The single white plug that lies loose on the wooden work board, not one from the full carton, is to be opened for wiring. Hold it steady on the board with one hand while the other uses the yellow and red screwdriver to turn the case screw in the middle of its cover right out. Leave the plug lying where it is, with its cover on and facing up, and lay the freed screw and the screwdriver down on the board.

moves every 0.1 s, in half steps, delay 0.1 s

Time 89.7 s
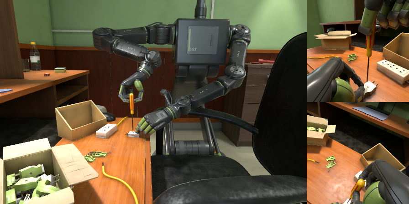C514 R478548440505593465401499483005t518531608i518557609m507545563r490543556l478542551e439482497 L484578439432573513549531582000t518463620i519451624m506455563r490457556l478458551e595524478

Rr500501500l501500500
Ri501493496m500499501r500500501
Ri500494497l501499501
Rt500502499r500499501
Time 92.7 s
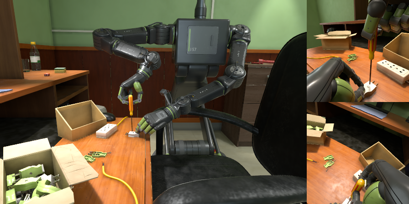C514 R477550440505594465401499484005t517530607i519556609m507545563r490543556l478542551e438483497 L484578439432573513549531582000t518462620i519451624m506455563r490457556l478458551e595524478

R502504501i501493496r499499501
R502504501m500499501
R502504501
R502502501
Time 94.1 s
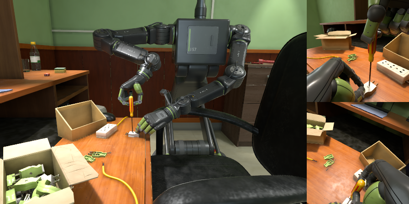C514 R477551440505594465401499484005t517530607i519556608m507544564r489543557l478541552e439483497 L484578439432573513549531582000t518462620i519451624m506455563r490457556l478458551e595524478

R505490498t499501498i500493496
R507494499i500494496m500500501l501500501
R504500500r500500501
R502504501t500502499
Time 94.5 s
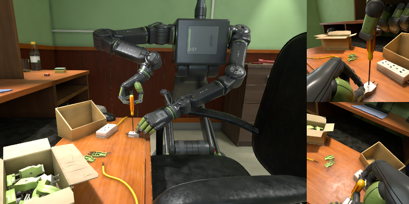C514 R478550440505594465401499484006t516529607i519556608m507545564r490543557l478542551e439483496 L484578439432573513549531582000t518462620i519451624m506455563r490457556l478458551e595524478

R502504501
R502502501
R502502501
R500502500
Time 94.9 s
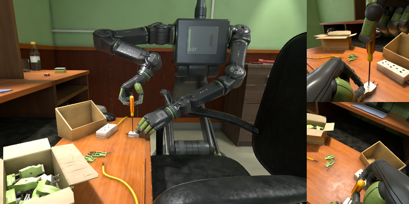C514 R478551440505594465401499484006t517529607i519556608m507545564r490543557l478542552e439484496 L484578439432573513549531582000t518462620i519451624m506455563r490457556l478458551e595524478

Rt500502498i501493497
R501502503t500503497i501493496r500500499
Rt500504498i502492496m500500499l500500499
Rt500505497i502491495
Rt500506497i502490495r500500499
Ri501490494
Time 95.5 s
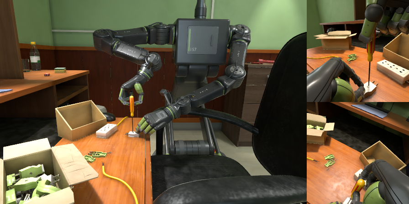C514 R478551440505594465401499484005t518530607i519556608m507545563r490543557l478542551e439484496 L484578439432573513549531582000t518462620i519451624m506455563r490457556l478458551e595524478

hold
R502500501
R502494501t499505496
R502492501
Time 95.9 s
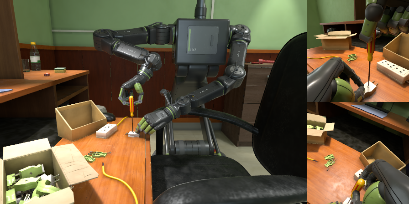C514 R478551440505594465401499484005t518531608i518557609m507545563r490543556l478542551e439484496 L484578439432573513549531582000t518462620i519451624m506455563r490457556l478458551e595524478

R503490499t499502497i502491495
R504494500t499500498i502493496
R504500500
R502504501i501493496m500500501r500500501l501500501
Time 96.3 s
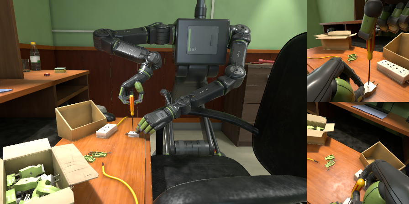C514 R478550440505594465401499484005t517530607i519556609m507545563r490543556l478542551e439483496 L484578439433573513549531582000t518462620i519451624m506455563r490457556l478458551e595524478

R500504500
R502504501
R502502501
R501502503
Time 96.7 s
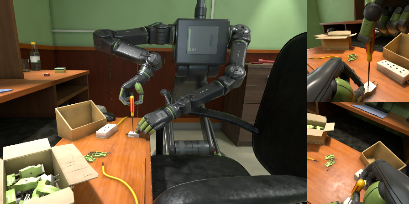C514 R478551440505594465401499484006t517529607i519556608m507545564r490543557l479542552e439484496 L484578439432573513549531582000t518462620i519451624m506455563r490457556l478458551e595524478

Rt499503498i501493496
Ri501492496r500500499
Rt500505497i502491495m500500499l500500499
hold
Rt500506496i502490494
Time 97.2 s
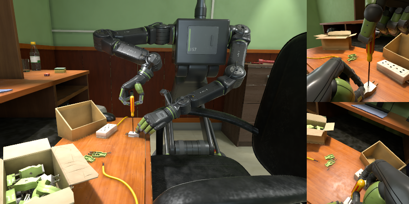C514 R478551440505594465401499484006t517529607i519556608m507545564r490543557l478542552e439484496 L484578439432573513549531582000t518462620i519451624m506455563r490457556l478458551e595524478

hold
hold
R502504501
R502508501
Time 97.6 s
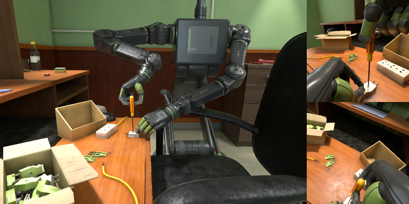C514 R478551440505594465401499484005t518531607i518557608m507545563r490543556l478541551e439484496 L484578439432573513549531582000t518462620i519451624m506455563r490457556l478458551e595524478

hold
R502506501500498500500
R500504500500486500500
R498504499502472501500
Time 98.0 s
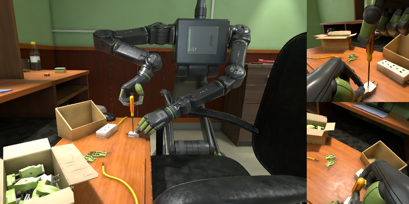C514 R478552440506593465402499480005t519531607i518557608m507545563r490543556l478541551e439484497 L484578439432573513549531582000t518462620i519451624m506455563r490457556l478458551e595524478

R499504497502458501500
R500504496501442498500t497504497
R498504495501426498500
R500504496500414500500
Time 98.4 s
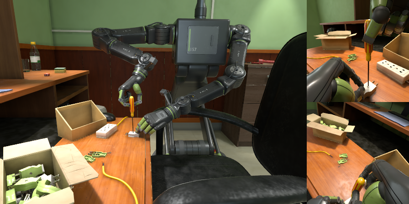C514 R478552439518594469414499449005t519531607i518557608m507545563r490543556l478541551e435481506 L484578439432573513549531582000t518462620i519451624m506455563r490457556l478458551e595524478

R502506496500410500500
R502506496503412499500
R502504494500428500500
R502502494498444499500
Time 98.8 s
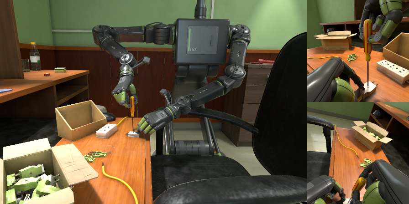C514 R479552438532594487462500408005t518531607i518557608m507545563r490543556l478541551e431476522 L484578440433573513549531582000t518462620i519451624m506455563r490457556l478458551e595524478

R503502497498454499500
R501502498498456499500
R501502498500458500500
R503502497500458500500
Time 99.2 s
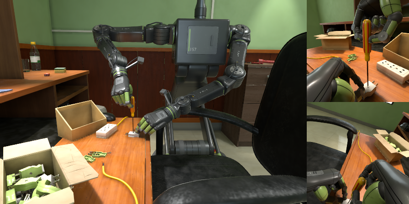C514 R479552438535594498495499400005t518531607i518557608m507545563r490543556l478541551e431475524 L484578440432573513549531582000t518462620i519451624m506455563r490457556l478458551e595524478

R503502497500458500500
R505502498500460500500
R504504500500458500500
R506504500500446500500
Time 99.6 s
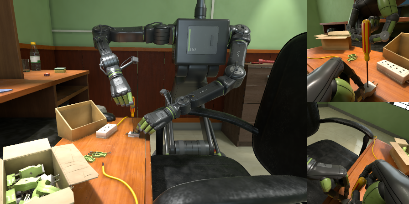C514 R480552438534594508525500403005t518531607i518557608m507545563r490543556l478541551e431476521 L484578440432573513549531582000t518462620i519451624m506455563r490457556l478458551e595524478

R509504499500436500500e508510449
R511502500501428498500t496504496i502488493e514512439
R510502502501416498500e521514422 Lt498502500
R512502503501408498500
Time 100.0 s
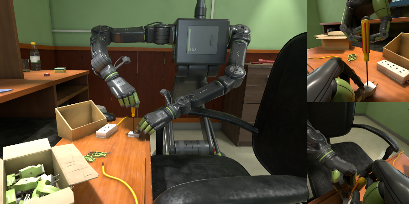C514 R481552438525594526573499432005t518531607i518557608m507545563r490543556l478541551e434479507 L484578440432573513549531582000t518462620i519451624m506455563r490457556l478458551e595524478

R511502505500406500500
R510502506500406500500
R507502509501406498500
R507502509501406498500e554510416
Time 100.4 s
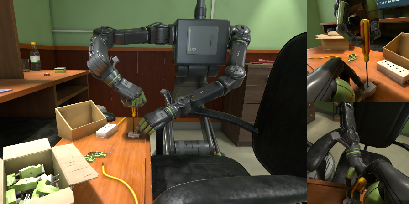C514 R482552439506594534599499486005t517531607i518557608m507545563r490543556l478541551e441482493 L484578440432573513549531582000t518463620i519451624m506455563r490457556l478458551e595524477

R504502510500406500500
R502502512500404500500
R502502512502404501500
R500502511502410501500e542496457 Lt498501501
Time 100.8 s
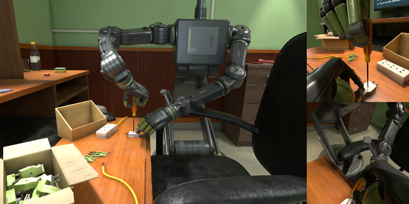C514 R482553441480594529580499560005t517531607i518557608m507545563r490543556l478541551e453483475 L484578440432573513549531582000t518463620i519451624m506455563r490457556l478458551e595524477

R499502508502424501500
R497502507500438500500
R498502506500452500500
R498504504500468500500
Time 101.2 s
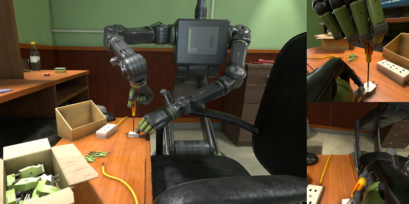C514 R481553442470594517548499588005t517531607i519557608m507545563r490543556l478541551e457482471 L484578440432573513549531582000t518462620i519451624m506455563r490457556l478458551e595524477

R499504502500484500500
R499500502
R499494502
R499486502
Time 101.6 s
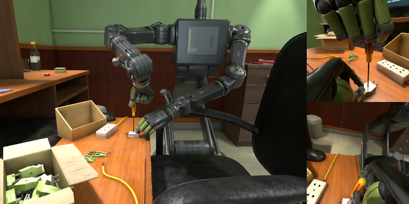C514 R481552442468594514538499592005t517531607i519557608m507545563r490543556l478541551e458482470 L484578440432573513549531582000t518462620i519451624m506455563r490457556l478458551e595524477

R501480503t499502498i502490495
R504480500500506500500t501499499i502493497
R506486496502522496500
R508492492503546493500i501493496m500500501l500500501e492500510
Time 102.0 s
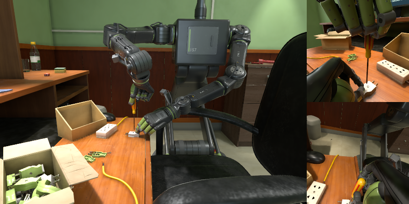C514 R481549441469594515542499591006t516530607i520556609m507545563r490543556l478541551e458481471 L484578440432573513549531582000t518462620i519451624m506455563r490457556l478458551e595524477

R506498492500578496500t500502499r500500501e478502521
R502498490498602499500e459506542
R499498493500610500500t500503498i500494496e447504560
R496498494500612500500t500504498i500493496r500500499
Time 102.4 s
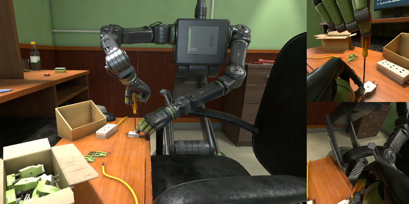C514 R483549440487595530586497550006t516529607i520555608m507545564r490543557l478541552e453481475 L484578439432573513549531582000t518462620i519451624m506455563r490457556l478458551e595524478

R496498494497612501500t501505497i501492495m500500499l501500499
R493498495497610501500i502490494e437486600
R493498495498610499500t500506496e445478603
R493498497500608500500t500506496
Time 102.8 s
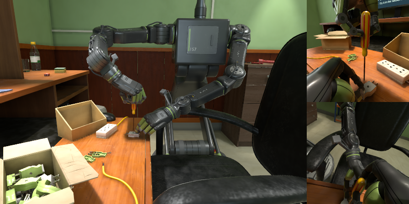C514 R482549438515595529592497461005t517530608i518556609m507545563r490543556l478541551e437479499 L484578439432573513549531582000t518462620i519451624m506455563r490457556l478458551e595524477

R491498501499604502500
R492498503497596501500
R496496505498576499500
R498496504498556499500
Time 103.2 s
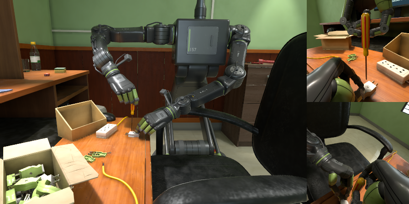C514 R480549437529595514550497414005t517531608i518557609m507545563r490543556l478541551e432476514 L484578440432573513549531582000t518462620i519451624m506455563r490457556l478458551e595524477

R499498502500544500500
R499498502500542500500t499502497i502491495
R500498504500544500500t499500498i502493496
R500498504500544500500
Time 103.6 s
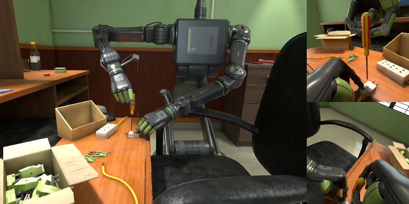C514 R480549437532595503519497402005t517531608i519557609m507545563r490543556l478541551e431475522 L484578440432573513549531582000t518462620i519451624m506455563r490457556l478458551e595524477

R500498504500542500500i501492495m500500501l500500501
R499498502499542502500i501493496
R499498502499544502500
R497498501500544500500t500502498i501494496r500500501
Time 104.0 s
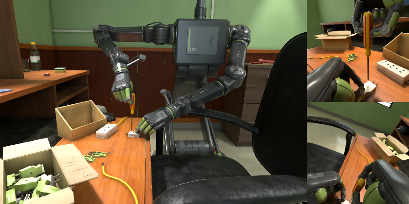C514 R480549438531595493487496401006t516529607i519555608m507545564r490543556l478541551e431475525 L484578440432573513549531582000t518462620i519451624m506455563r490457556l478458551e595524477

R498498504500556500500
R500498506501570503500
R500496506499582502500i501493496r500500499
R500496504497592501500t500503498i501492495m500500499e518520410
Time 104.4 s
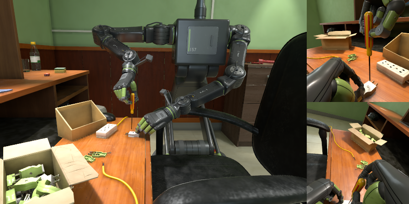C514 R479549439523595478438497421006t516529607i519556608m507545564r490543557l478541552e432477518 L484578440432573513549531582000t518462620i519451624m506455563r490457556l478458551e595524477

R501498507499600502500t500505498i501491495l500500499
R501498507501586503500t501506497i502490494
R504502506502566501500t500507496i502489493
R503504503502538501500i501489493e522510453
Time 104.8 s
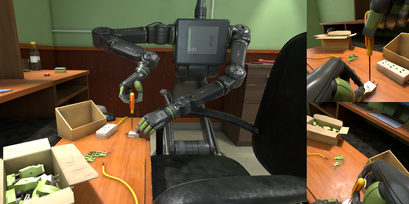C514 R478549439507594468406496467004t517531608i522556609m507545563r490543556l478541551e436481502 L484578439432573513549531582000t518462620i519451624m506455563r490457556l478458551e595524478

R501504503502514501500t500503496i496491494
Rt502501498i494494496r499501499
Rt503500498i496494496r500501500
R504500502t501500498m500500501r500500501l501500501
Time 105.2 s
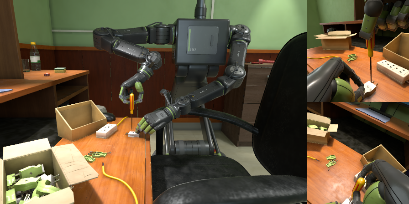C514 R478550440504595468402496478005t517530607i520556609m507545563r490543556l478541551e439482495 L484578439432573513549531582000t518462620i519451624m506455563r490457556l478458551e595524478

hold
R502498501
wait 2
Lt498502500
hold
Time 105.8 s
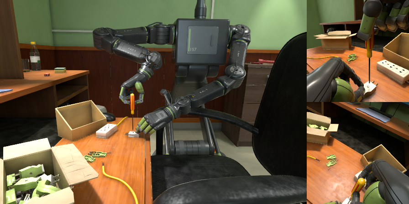C514 R478550440504595468402496478006t518529607i519555608m507545564r490543557l478541552e439482495 L484578439432573513549531582000t518462620i519451624m506455563r490457556l478458551e595524478

hold
hold
hold
hold
hold
hold
hold
Lt498501501
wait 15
R503500499
R503504497
R503506497
R503504499
R502504501
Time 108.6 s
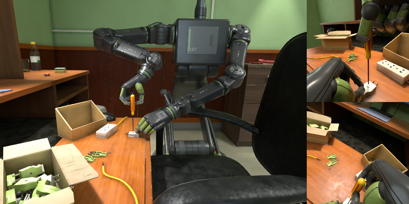C514 R478551439504595468403497478006t518529607i519555608m507545564r490543557l478541552e440483495 L484578439432573513549531582000t518462620i519451624m506455563r490457556l478458551e595524478

hold
R500502500
R500502500
hold
